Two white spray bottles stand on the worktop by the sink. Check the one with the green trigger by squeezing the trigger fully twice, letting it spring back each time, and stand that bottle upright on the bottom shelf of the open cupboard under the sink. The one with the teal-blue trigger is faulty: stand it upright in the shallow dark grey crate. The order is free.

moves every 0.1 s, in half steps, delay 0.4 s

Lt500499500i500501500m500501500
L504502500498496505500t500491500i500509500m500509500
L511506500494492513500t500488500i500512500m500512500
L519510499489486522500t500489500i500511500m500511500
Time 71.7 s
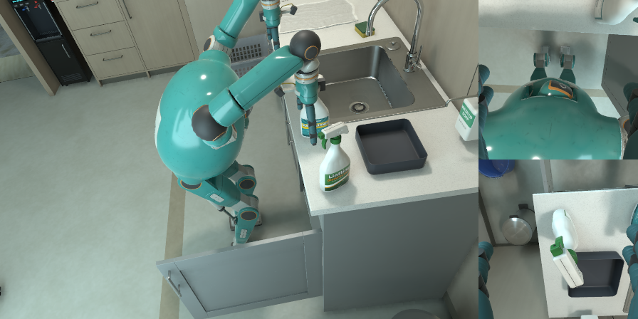C547 R521676443500600501495500600126t500425646i512574647m488574647e457653428 L505673544500600499507499400126t500575645i512426647m488426647e496642613

L527516498486480529500t500492500i500511500m500511500
L533520498484476534500t500494500i500509500m500509500
L536522499481474538500t500494500i500504500m500504500
L540526499479472539500t500498500i500499500m500499500
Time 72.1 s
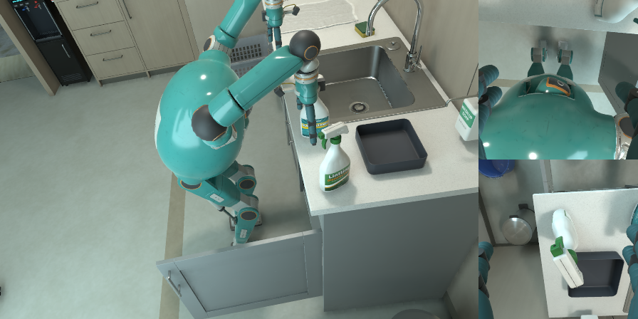C547 R521676443501600501495500600126t500425646i512574647m488574647e457653428 L507674544491599495513496401109t500563646i512438647m488438647e499645614

L544528502479472539500t500498501i500506500m500506500
L550532502479474539500t500500499i500502500m500502500
L556538501479474539500t500497500i500502500m500502500
L561544495477472539500t500487500i500508500m500508500e529558523
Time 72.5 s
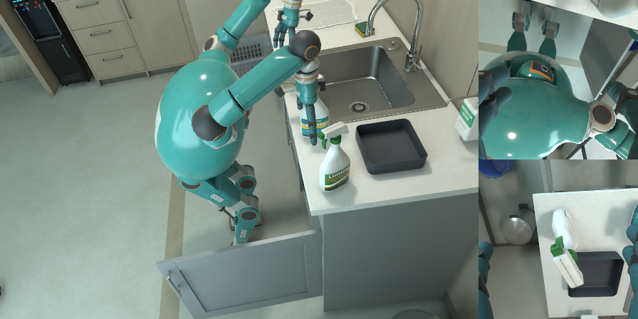C547 R521676443501600501495499600126t500425646i512574647m488574647e457653428 L514679543467592477534489407095t500556646i512445647m488445647e506655619

L564548488477472539500t500500499i500499500m500499500
L561552476478474537500t500496500i500503500m500503500
L558558462478472537500t500505500i500496500m500496500
L551554454480472536500t500503500
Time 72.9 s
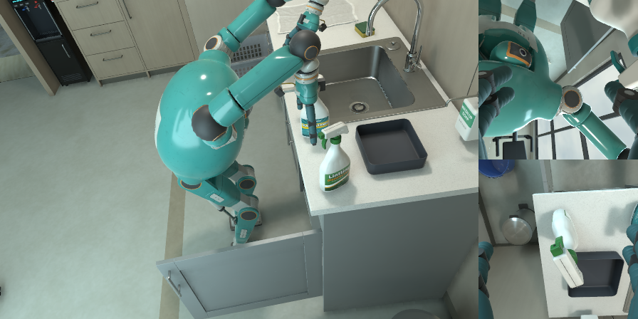C547 R521676443501600501495499600126t500425646i512574647m488574647e457653428 L525686542450573455555487418086t500552646i512449647m488449647e513667625

L544550453483476533500
L533538459486482525500
L524528467491486516500
L513516480496490510500
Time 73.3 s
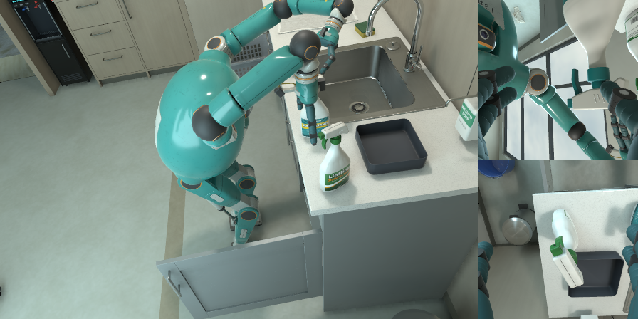C547 R521676443501600501495500600126t500425646i512574647m488574647e457653428 L538697535444549433574493433087t500553646i512449647m488449647e519683625

hold
hold
hold
hold
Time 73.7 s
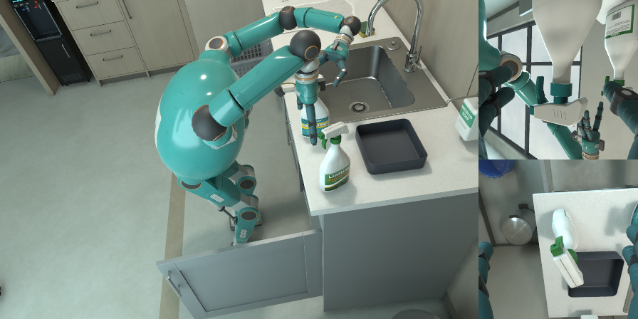C547 R521676443501600501495500600126t500425646i512574647m488574647e457653428 L544703527445536424581500441090t500554646i512448647m488448647e522691622

L490506487t500493500i500504500m500504500
L480512471t500486500i500511500m500511500
L475516463
L475516463i500511500m500511500
L475516465499502498500i500504500m500504500
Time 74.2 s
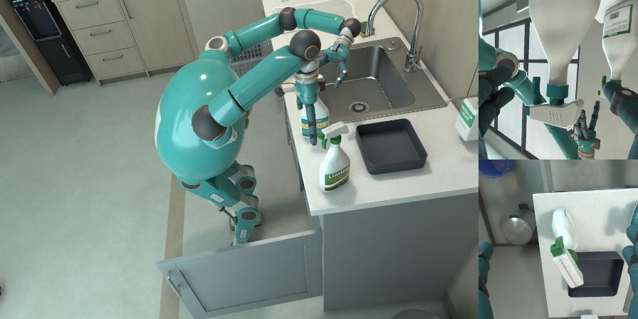C547 R521676443500600500495500600126t500425646i512574647m488574647e457653428 L544704527446536424581500442089t500554646i512448647m488448647e522691622

L477514470t500497500i500505500m500505500
L482512475500500500500t500502499i500505499m500505499
L485510478t500496499i500508499m500508499
L490506487t500497500i500501500m500501500
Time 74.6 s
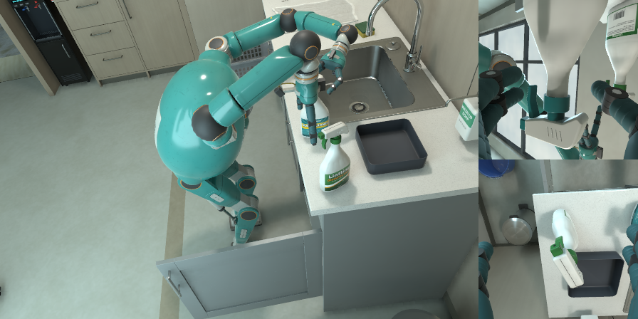C547 R521676443500600501495500600126t500425646i512574647m488574647e457653428 L538707519445536424581500442064t500541646i512460647m488460647e523693620

Lt500498500i500498500m500498500
hold
hold
Lt500496500i500504500m500504500
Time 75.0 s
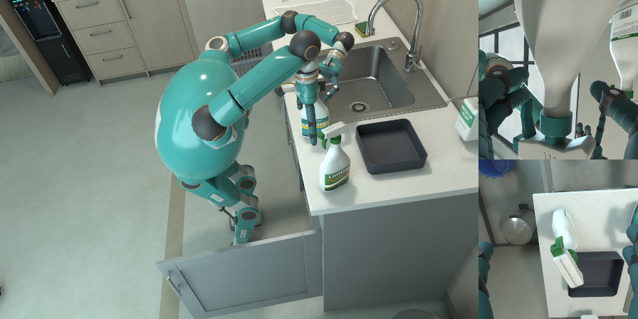C547 R521676443500600500495500600126t500425646i512574647m488574647e457653428 L534710514445536424581500441055t500538645i512466646m488466646e524694618

Lt500495500i500505500m500505500
Lt500495500i500505500m500505500
Lt500495500i500505500m500505500
Lt500495500i500505500m500505500
Lt500495500i500505500m500505500
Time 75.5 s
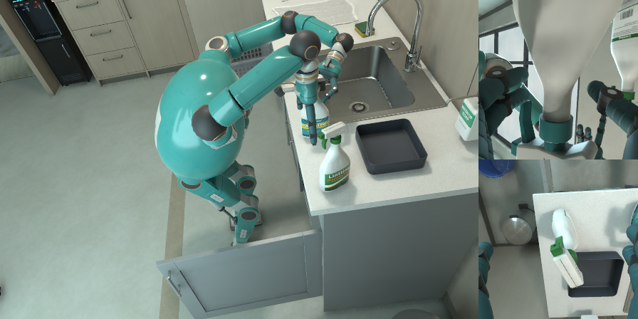C547 R521676443500600500495500600126t500425646i512574647m488574647e457653428 L534710514445536424581500441054t500536645i512465646m488465646e524694618

Lt500495500i500505500m500505500
Lt500495500i500505500m500505500
Lt500495500i500501500m500505500
Lt500495500i500499500m500505500
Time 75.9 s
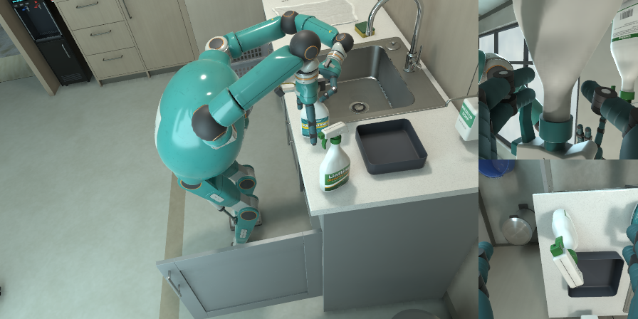C547 R521676443500600501495500600126t500425646i512574647m488574647e457653428 L535710514445536424581500441042t500530645i512471647m488471647e523694618

Lt500495500i500499500m500505500
Lt500501500m500505500
Lt500501500m500505500
Lt500494498i500505499m500503499
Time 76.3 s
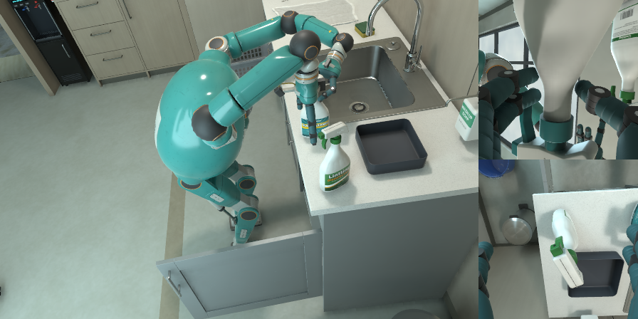C547 R521676443500600500495500600126t500425646i512574647m488574647e457653428 L534710514445536424581500441032t500524645i512473647m488477647e523693618

Lt500484495i500512497m500510496
Lt500476490i500518494m500516493
Lt500476490i500519494m500518493
Li500519494m500518493
Lt500477490
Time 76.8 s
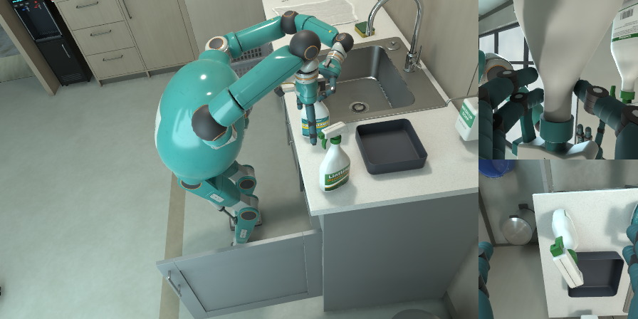C547 R521676443500600500495500600126t500425646i512574647m488574647e457653428 L534709514445536424581500441028t500522645i512474647m488481647e523693618

hold
hold
L500486500
L504468499500498500500e497476497
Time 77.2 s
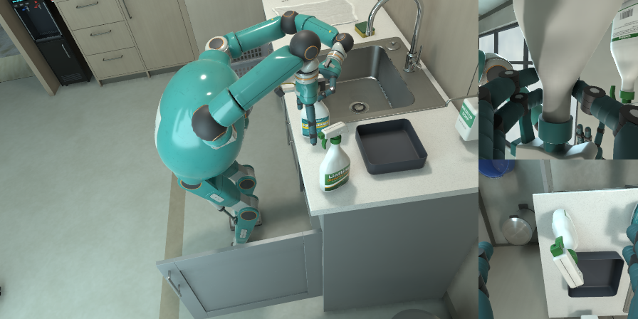C547 R521676443500600501495500600126t500425646i512574647m488574647e457653428 L535709514445536424581500441025t500520645i512475646m488482646e524693618

L513444490498492501500
L526432483499486498500
L544432470499478498500
L562444460500470500500
L570462455498466501500
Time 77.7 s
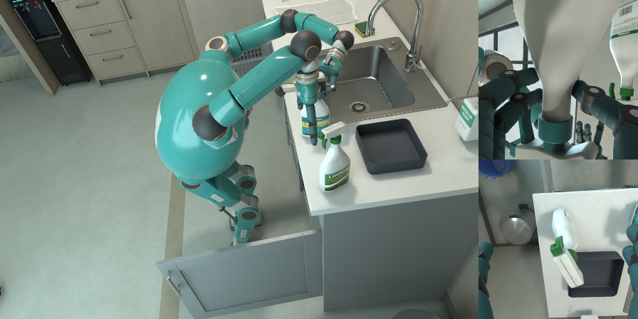C547 R522676443500600500495500600126t500425646i512574647m488574647e457653428 L536704513447536423582500443025t500520645i512475646m488482646e523690617

L572472454498466501500
L574480453500466500500
L576482453499464498500
L576488453499464498500
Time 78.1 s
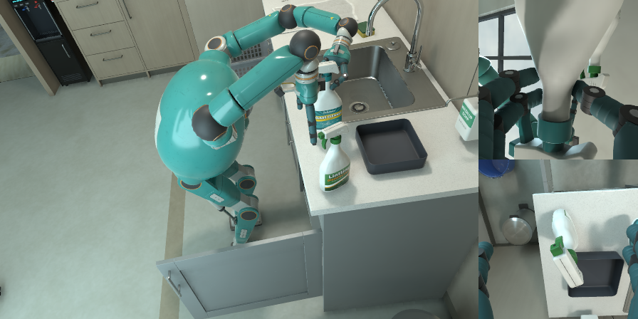C547 R521676443500600500495500600126t500425646i512574647m488574647e457653428 L550692504466536413593500464024t500520645i512475646m488482646e522683611

L577488455500464500500
L579492454500464500500
L579494456500466500500
L571504461500470500500
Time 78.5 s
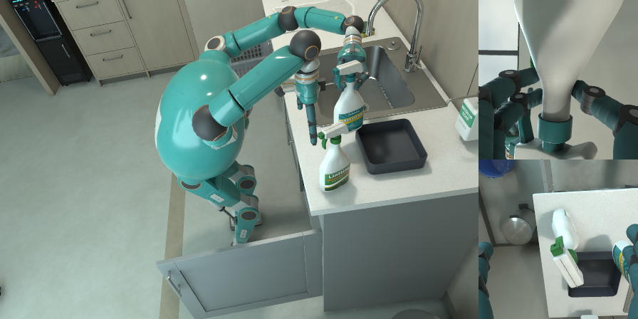C547 R521676443500600500495500600126t500425646i512574647m488574647e457653428 L565690494486536408599500485024t500520645i512475646m488481646e522681601

L560512466499474498500
L539520478499482498500
L520522490500490500500
L508514499500494500500
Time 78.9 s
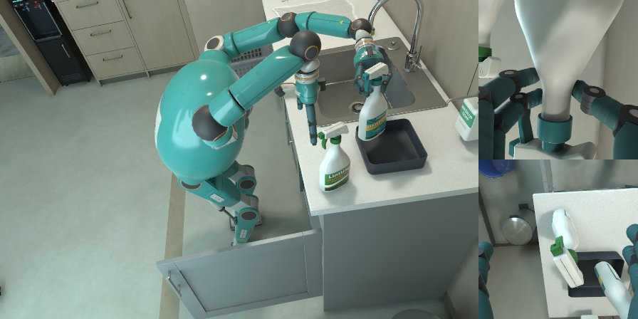C547 R521676443500600500495500600126t500425646i512574647m488574647e457653428 L582689485508536407600500509024t500520645i512475646m488482646e520681586

hold
hold
hold
hold
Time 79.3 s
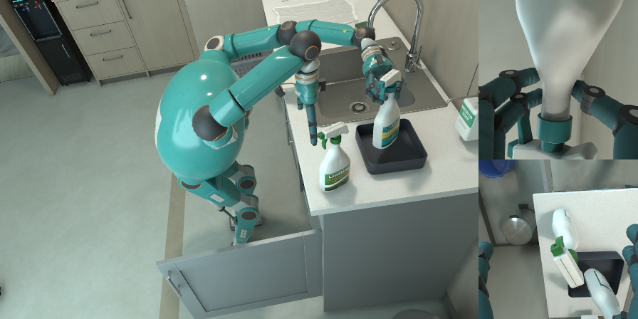C547 R522676443500600500495500600126t500425646i512574647m488574647e457653428 L589694482517536408598500518024t500520645i512475646m488481646e520684580

hold
hold
hold
hold
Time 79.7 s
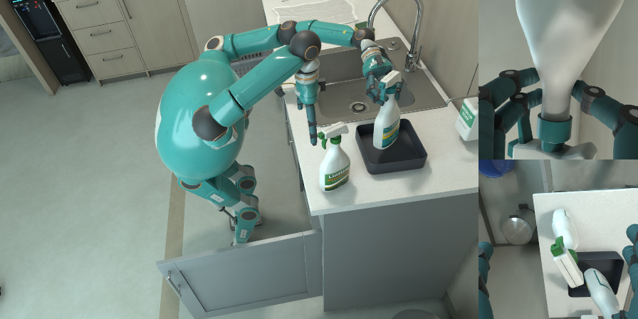C547 R521676443500600501495499600126t500425646i512574647m488574647e457653428 L589694482518536408598500519024t500520645i512475646m488482646e520684581

L502510499501500502500
L504526499501500504500
L505540496502500506500
L507540495504500505500
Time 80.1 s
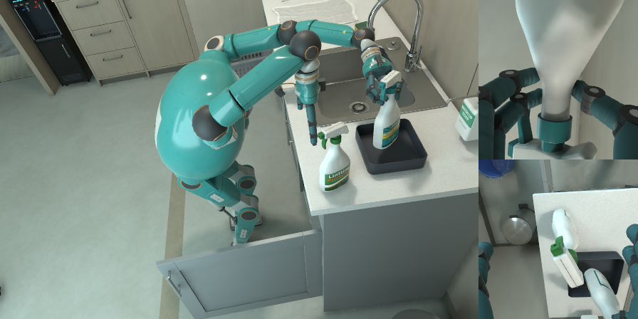C547 R521676443500600501495499600126t500425646i512574647m488574647e457653428 L589694482518536408598500519024t500520645i512475646m488482646e520684581

L505534496503500503500
L504526499
L502512499501500502500
L500500500
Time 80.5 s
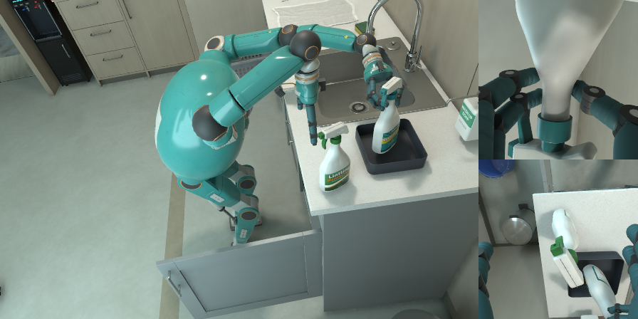C547 R522676443500600501495500600126t500425646i512574647m488574647e457653428 L590702481516538409598503519024t500520645i512475646m488481646e520689577

L498494501
hold
hold
L498502501
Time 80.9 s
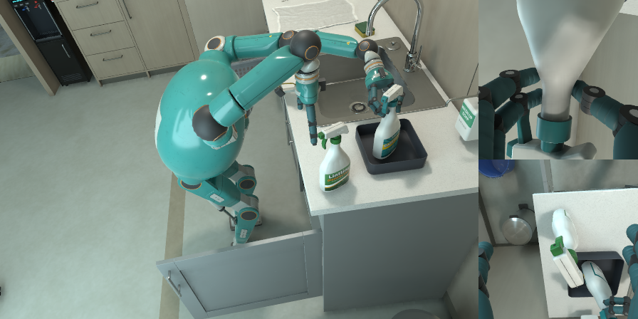C547 R522676443500600501495500600126t500425646i512574647m488574647e457653428 L591706480516539409598504519024t500520645i512476646m488482646e520691574

L498506501
L498508501
L501506502
L501508502
L499510503
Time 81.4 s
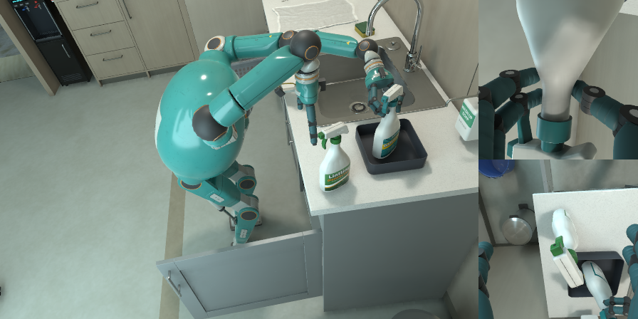C547 R522676443500600501495500600126t500425646i512574647m488574647e457653428 L590707480516540409598504519024t500520645i512476646m488481646e520692575

L501496502
hold
hold
hold
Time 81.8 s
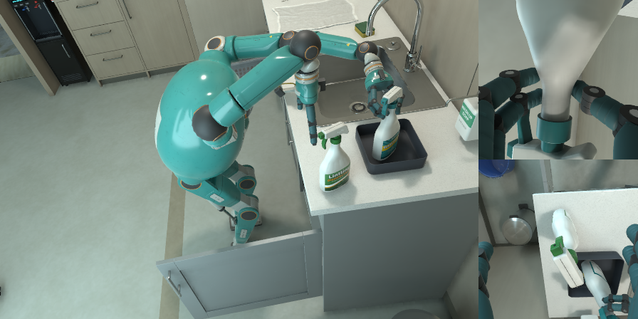C547 R521676443501600501495500600126t500425646i512574647m488574647e457653428 L590708480516539409598504519024t500520645i512475646m488481646e520692576

hold
hold
R508490493502500493500 L499496503t500481493i500515496m500515495
R519478482500500485500 L499500503t500493498i500506499m500506499
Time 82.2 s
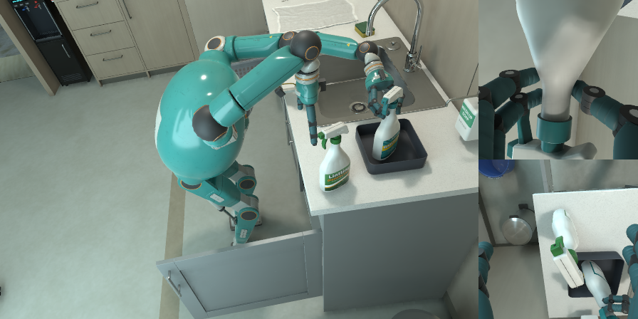C547 R522676443500600501495499600126t500425646i512574647m488574647e457653428 L591708480516539409598504519024t500520645i512476646m488482646e520692575

R528468472501502476500 L500498504t500501500i500499500m500499500
R534462465502502471500 Lt500502500i500498500m500498500
R541456456500502468500 L500498504t500503499i500497499m500497499
R545454452500504468500 L498498505t500504500i500496500m500497500
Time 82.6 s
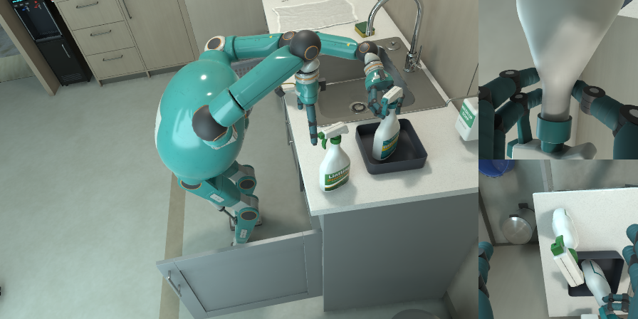C547 R523675442504600501495499600126t500425646i512574647m488574647e457653428 L591708480516540409598504518025t500520645i512475646m488481646e520692575

R541460456497506471500 L496494517499498503500t500512500i500489500m500487499
R534470461495508476500 L489488528495496509500t500519500i500482500m500477499
R525478471496508484500 L484482534489488521500t500525500i500476500m500474499
R515486479496506491500 L476480533485482532500t500524500i500474500m500474500
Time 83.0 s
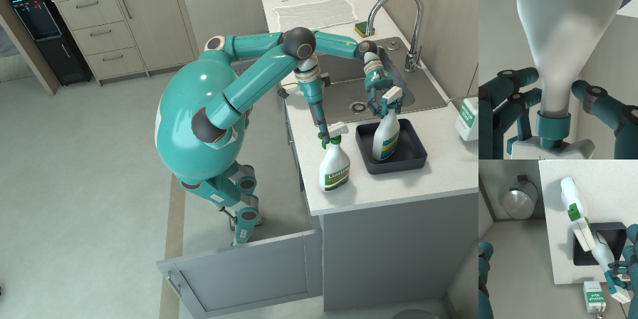C547 R531666433525597501496500600126t500425646i512574647m488574647e457654427 L590707481516539409598504519031t500523645i512473646m488477647e521691577

R508492488 L472484522480480536500t500524500i500479500m500480500
L472488511477478539500t500515500i500489500
R500500500 L475492501478478541500i500497500
L476490499478478543500t500502500
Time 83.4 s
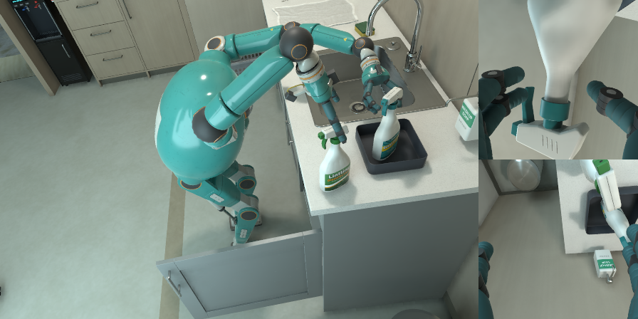C547 R538660426539592498502502600126t500425646i512574647m488574647e457653428 L588704487518536408596516525076t500546645i512451647m488453646e523687593

L474492495478476541500
L476494492479476540500
L476496488479478540500
L478494487479478540500
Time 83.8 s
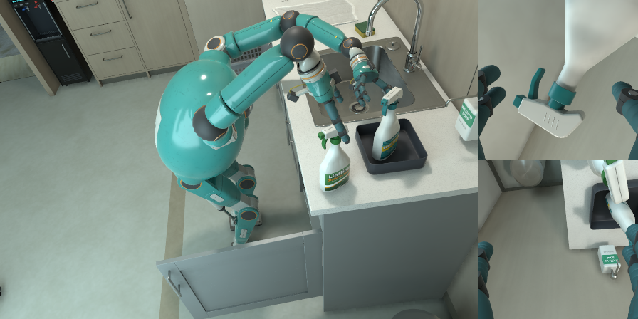C547 R539659425540591496502503600126t500425646i512574647m488574647e457653428 L583702489524527407581547534110t500564646i512436647m488438646e523683603

L475496486478476541500
L475496486478476541500
L474496484479476540500
L476496484479476540500
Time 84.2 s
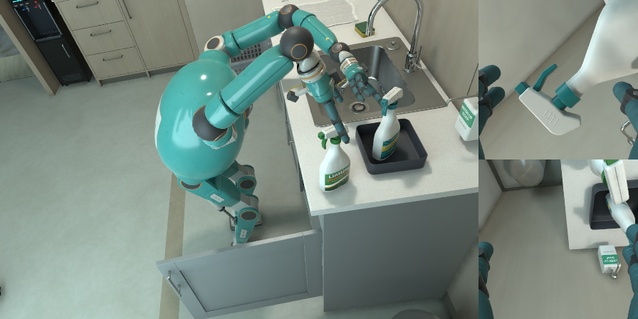C547 R539659425540591496502503600126t500425646i512574647m488574647e457653428 L578700487533520408556575536110t500564646i512436647m488438646e521679605

L476494482480478542500
L476494482480478542500
L475494480479476540500
L475494480479476540500
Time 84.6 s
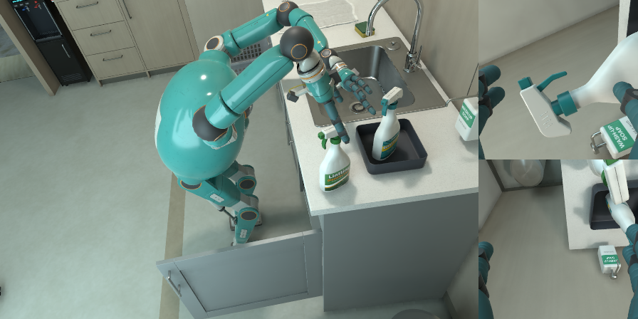C547 R539659425540591496502503600126t500425646i512574647m488574647e457653428 L573699484544517412523593530110t500564646i512436647m488438646e520675603

L473494481479476540500
L473492481480476542500e495492470
L470492479480478542500e493490472
L470488478480478542500e492490469
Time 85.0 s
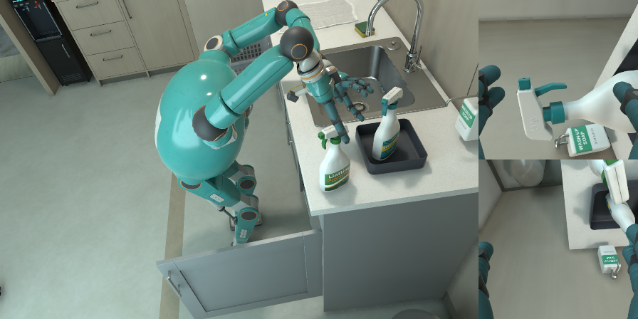C547 R539659425540591496502503600126t500425646i512574647m488574647e457653428 L567698480554519418489598515110t500564646i512436647m488438646e520674599

L465484477480478542500e489486468
L459482478481478544500
L445472476483480545500
L433474473488482546500
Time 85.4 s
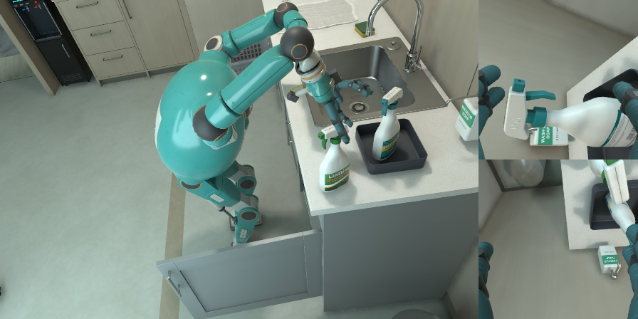C547 R539659425540591496502503600126t500425646i512574647m488574647e457653428 L561696476560525424457590496110t500564646i512436647m488438646e518672592

L423474468489482547500e474472456
L420478465489484547500e471472453
L427482467491484542500
L440488472492486535500
